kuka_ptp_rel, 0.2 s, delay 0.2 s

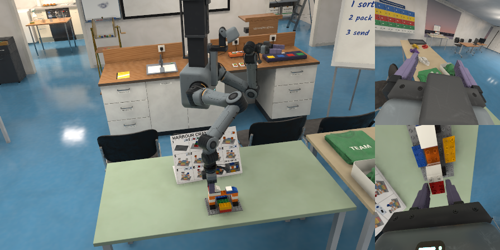R joints 105 28 107 98 65 10 -59, 222 -674 893, 0 1 -100, 40 -92 -1, 40. L joints 57 2 -18 132 4 -96 13, 518 127 1421, 99 -15 2, -15 -99 3, 94. Torso joints 385. Base. Camera 519 -1903 2014, -27 82 -50, 96 28 -6

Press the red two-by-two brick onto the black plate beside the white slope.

R: PTP_REL {A1 0.46, A2 -0.18, A3 -0.68, A4 0.18, A5 0.39, A6 0.40, A7 -0.08}
R: GRIP(45.4)
L: PTP_REL {A1 -0.03, A2 0.04, A3 -0.04, A4 0.01, A5 0.00, A6 0.03, A7 0.06}
